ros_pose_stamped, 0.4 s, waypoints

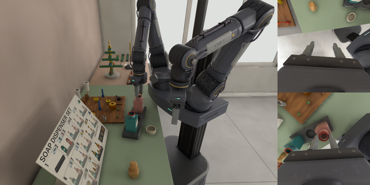R 294 -96 158, 0 0 -100, -91 -40 0, 35. L 382 292 282, 0 0 -100, -70 -71 0, 65. Base. Camera 768 644 672, -47 -73 -50, -84 54 0
right_pose: {position: {x: 0.2939, y: -0.0958, z: 0.1575}, orientation: {x: 0.838, y: -0.546, z: 0.002, w: 0.000}}
right_gripper: {position: 0.0352}
left_pose: {position: {x: 0.3824, y: 0.2920, z: 0.2819}, orientation: {x: 0.926, y: -0.379, z: 0.002, w: 0.001}}
left_gripper: {position: 0.0647}
base: {forward: 0.0000, left: 0.0000, turn_left: 0.000}

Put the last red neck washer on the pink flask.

right_pose: {position: {x: 0.2940, y: -0.0950, z: 0.1488}, orientation: {x: 0.838, y: -0.546, z: 0.002, w: 0.000}}
right_gripper: {position: 0.0299}
left_pose: {position: {x: 0.3825, y: 0.2920, z: 0.2818}, orientation: {x: 0.926, y: -0.379, z: 0.001, w: 0.001}}
